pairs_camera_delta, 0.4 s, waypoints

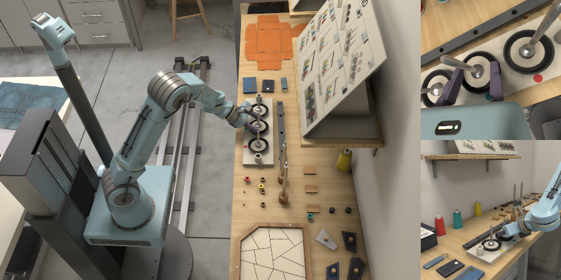R 170 -41 1481, 83 51 21, -32 76 -57, 48. Base. Camera 1169, -10 -63 -77

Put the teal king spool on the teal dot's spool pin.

position x=-1 y=-1 z=-1 rotation rx=-0.2 ry=-0.2 rz=+0.2 grip=+16 | base forward=+0 left=+0 turn_left=+0.0
